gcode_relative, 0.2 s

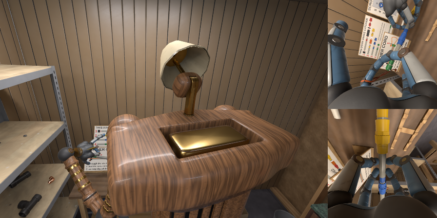R 643 233 182, 2 34 -94, -64 73 25, 30, tips 0 -25 178, 25 0 178, 0 25 178, -24 0 178. L 610 425 361, 71 -49 -50, -67 -70 -26, 0, tips 0 7 163, 121 0 174, 0 -8 162, -121 0 174. Base. Camera -453 298 1127, 86 -33 -39, -33 -94 5

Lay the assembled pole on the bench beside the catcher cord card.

T1 G91 G1 X1.1 Y8.8 Z-23.0 A-2.9 B0.0 C-0.4 S15.5
T2 G91 G1 X1.8 Y20.5 Z-34.5 A0.7 B0.3 C1.6 S0.0
